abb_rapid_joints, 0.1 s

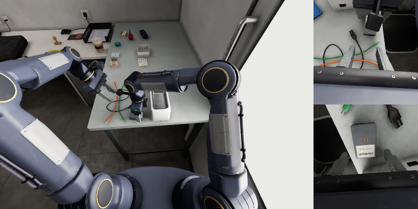R joints -27 54 22 82 -36 66 -21, 433 101 843, 0 0 -100, 99 -10 0, 80. L joints 5 21 -8 87 13 77 69, 463 236 951, -5 -51 -86, -100 9 0, 46. Torso joints 417. Camera 47 3 1423, 61 2 -79, 3 -100 0
T_ROB_R: MoveAbsJ [-26.8,54.1,22.0,82.4,-35.9,65.5,-20.7], vmax, fine, tool0;
T_ROB_R: g_MoveTo 80.2;
T_ROB_L: MoveAbsJ [4.9,21.5,-8.0,87.1,13.2,77.0,69.1], vmax, fine, tool0;
T_ROB_L: g_MoveTo 46.1;
Set_torso [416.5];

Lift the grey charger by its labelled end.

T_ROB_R: MoveAbsJ [-26.6,55.9,21.1,83.5,-36.9,62.7,-20.0], vmax, fine, tool0;
